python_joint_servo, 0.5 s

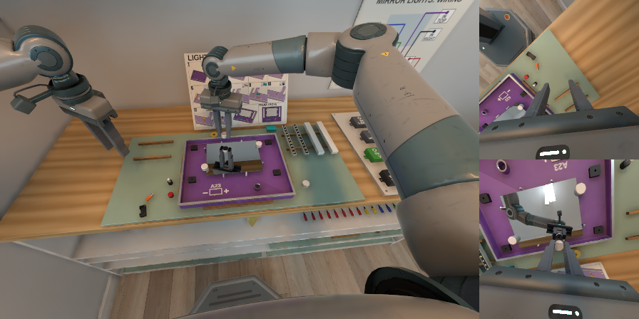R joints 97 15 -105 81 -82 78 -92, 665 -35 80, 0 0 -100, 39 92 -1, 23. L joints 99 53 -92 113 97 -93 27, 552 284 172, 0 0 -100, 56 83 0, 50. Torso joints 654. Base. Camera 132 -10 574, 62 -10 -77, -15 -99 0
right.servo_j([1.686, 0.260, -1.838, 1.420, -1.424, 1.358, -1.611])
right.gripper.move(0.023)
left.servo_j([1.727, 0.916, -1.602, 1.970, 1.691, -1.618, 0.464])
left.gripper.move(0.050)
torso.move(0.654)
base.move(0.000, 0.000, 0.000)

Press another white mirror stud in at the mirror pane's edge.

right.servo_j([1.665, 0.118, -1.844, 1.395, -1.429, 1.330, -1.495])
right.gripper.move(0.000)
left.servo_j([1.726, 0.914, -1.603, 1.970, 1.690, -1.617, 0.466])
torso.move(0.655)
